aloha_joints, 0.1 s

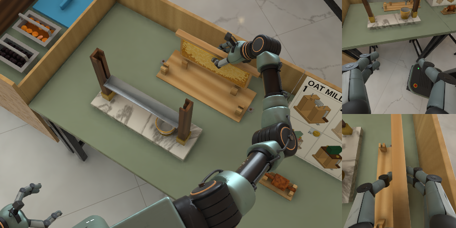R joints 21 57 59 86 -70 29, 568 -596 170, 56 31 -77, 49 -87 1, 21, tips 0 -19 145, 12 19 147, -12 19 147. L joints -17 39 135 75 -70 42, 363 137 197, 24 -74 -62, -96 -27 -4, 86, tips 0 52 145, 12 -51 147, -12 -50 147. Torso joints 724. Base. Camera -10 -87 1365, 35 -19 -92, -48 -88 0
[-0.301, 0.684, 2.353, 1.309, -1.226, 0.737, 0.68, 0.000, 0.052, 0.145, 0.012, -0.051, 0.147, -0.012, -0.050, 0.147, 0.359, 0.995, 1.024, 1.495, -1.214, 0.504, 0.17, 0.000, -0.019, 0.145, 0.012, 0.019, 0.147, -0.012, 0.019, 0.147, 0.724, 0.000, 0.000, 0.000]

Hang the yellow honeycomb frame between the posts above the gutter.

[-0.302, 0.685, 2.352, 1.310, -1.224, 0.735, 0.68, 0.000, 0.052, 0.145, 0.012, -0.051, 0.147, -0.012, -0.051, 0.147, 0.358, 1.015, 1.044, 1.507, -1.227, 0.524, 0.05, 0.000, 0.007, 0.132, 0.012, -0.001, 0.138, -0.012, 0.000, 0.138, 0.724, 0.000, 0.000, 0.000]
